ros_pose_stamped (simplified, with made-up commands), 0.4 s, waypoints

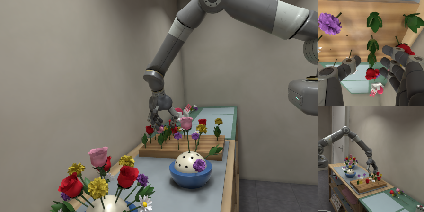R 691 -194 156, 4 -41 -91, 100 -1 5, 47, tips 0 -36 175, 30 34 178, 0 34 178, -30 34 178. Base. Camera 321 837 426, 35 -92 -16, -94 -34 -9
pose: {position: {x: 0.6905, y: -0.1943, z: 0.1557}, orientation: {x: 0.698, y: 0.685, z: -0.132, w: 0.162}}
gripper: {position: 0.0468}
thumb: {thumb_x: 0.0000, thumb_y: -0.0363, thumb_z: 0.1754}
index: {index_x: 0.0303, index_y: 0.0339, index_z: 0.1781}
middle: {middle_x: 0.0000, middle_y: 0.0338, middle_z: 0.1778}
ring: {ring_x: -0.0303, ring_y: 0.0339, ring_z: 0.1779}
base: {forward: 0.0000, left: 0.0000, turn_left: 0.000}

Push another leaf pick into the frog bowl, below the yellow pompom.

pose: {position: {x: 0.6926, y: -0.1952, z: 0.1239}, orientation: {x: 0.692, y: 0.688, z: -0.137, w: 0.170}}
thumb: {thumb_x: 0.0000, thumb_y: -0.0365, thumb_z: 0.1753}
index: {index_x: 0.0303, index_y: 0.0340, index_z: 0.1780}
ring: {ring_x: -0.0303, ring_y: 0.0337, ring_z: 0.1777}
